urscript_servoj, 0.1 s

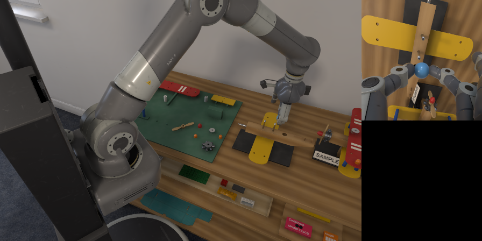R joints -4 42 -17 85 -1 63 -75, 687 -75 948, 2 3 -100, 77 64 4, 22, tips 0 -24 175, 30 95 176, 0 22 177, -30 106 172. Torso joints 772. Base. Camera -50 -518 1636, 40 63 -67, 84 -55 -2
servoj([-0.0655, 0.7348, -0.2917, 1.4827, -0.0195, 1.1048, -1.3057])
rq_move(217)
set_thumb([0.000, -0.024, 0.175])
set_index([0.030, 0.095, 0.176])
set_middle([0.000, 0.022, 0.177])
set_ring([-0.030, 0.106, 0.172])
set_torso([0.772])
set_base([0.000, 0.000, 0.0000])

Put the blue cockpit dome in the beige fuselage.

servoj([-0.0412, 0.7924, -0.3129, 1.4481, 0.0223, 1.0739, -1.2258])
rq_move(242)
set_thumb([0.000, -0.015, 0.173])
set_index([0.030, 0.095, 0.177])
set_middle([0.000, 0.008, 0.173])
set_ring([-0.030, 0.107, 0.171])
